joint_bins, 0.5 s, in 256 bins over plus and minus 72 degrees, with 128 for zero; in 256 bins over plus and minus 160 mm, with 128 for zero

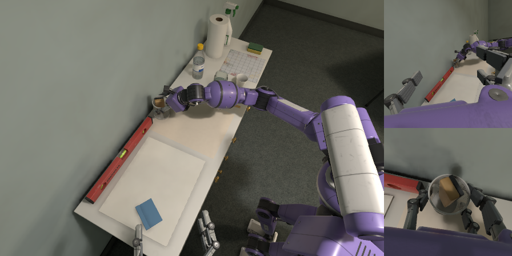R joints 81 53 -31 88 -144 71 41, 832 -196 70, 71 0 -71, 1 -100 0, 77. L joints 51 54 55 118 -70 87 -19, 497 303 399, 59 -80 -10, -81 -58 -10, 128. Torso joints 318. Camera 439 384 920, 20 -52 -83, -90 -43 5

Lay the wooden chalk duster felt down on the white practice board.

127 131 129 135 129 132 130 145 128 128 128 128 128 128 128 255 128
